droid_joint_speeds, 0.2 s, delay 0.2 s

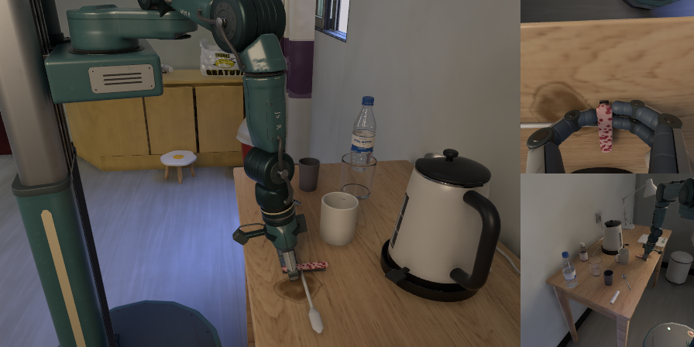R joints 26 43 90 85 -83 -10 -63, 334 -341 1, 20 -4 -98, 21 98 0, 13, tips 0 -17 108, 10 11 109, -10 11 109. Torso joints 823. Camera 76 -887 496, 30 85 -43, 94 -33 0

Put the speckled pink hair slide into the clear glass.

[-1.08, 1.24, -0.07, -0.18, 0.33, 0.14, -0.51, 1.00, 0.000, 0.005, 0.000, 0.000, 0.000, 0.000, 0.000, 0.000, 0.000, 0.000]
